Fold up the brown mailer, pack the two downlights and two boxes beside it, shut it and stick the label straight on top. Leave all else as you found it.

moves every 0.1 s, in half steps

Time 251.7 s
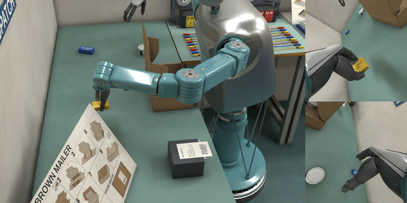C536 R468692702477596519431498428096t515488623i521604625m504606626e545670756 L443711541483598496520500402036t515479625i521429626m504429625e522667504

R385534509494554501500
R385534509494554499500
R385534509496552499500e406502465
R385534509496552499500
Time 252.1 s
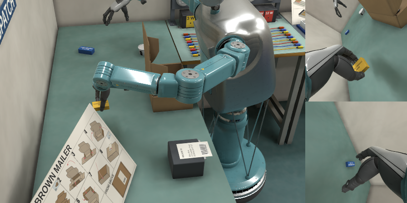C536 R444700705488597521409497459096t515488623i521604625m504606626e525671750 L443711541483598496520500402036t515479625i521429626m504429625e522667504

R385532509496552501500
R387536510496554499500
R386536512496554499500
R387538510494552499500
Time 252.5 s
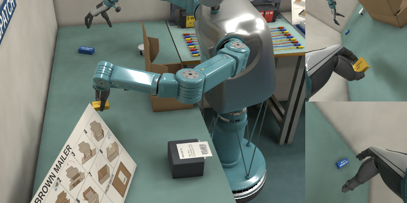C536 R420707707498598521400498497096t515488623i521604625m504606626e506672738 L443711541483598496520500402036t515479625i521429626m504429625e522667504

R397552510494552499500
R411568510496550499500e431514411
R443582507498536500500
R473582502500520502500
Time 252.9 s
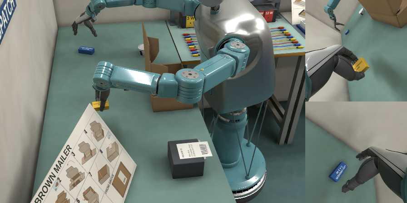C536 R403720709506598516405501530096t515488623i521604625m504606626e491676721 L443711541483598496520500402036t515479625i521429626m504429625e522667504

R491556502501510502500
hold
hold
hold
